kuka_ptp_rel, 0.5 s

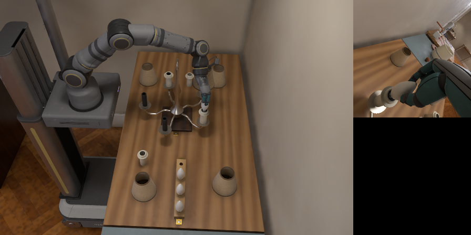R joints 3 41 18 78 128 -72 -68, 571 -25 234, 2 0 -100, 18 -98 1, 12, tips 10 22 105, 14 56 105, 5 38 58. Torso joints 591. Base. Camera 481 -927 1165, -2 65 -76, 100 4 1

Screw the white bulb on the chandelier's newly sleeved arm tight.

GRIP(19.7)
SET_thumb({thumb_x -8.9, thumb_y -18.0, thumb_z 3.6})
SET_index({index_x 2.5, index_y 16.5, index_z 3.2})
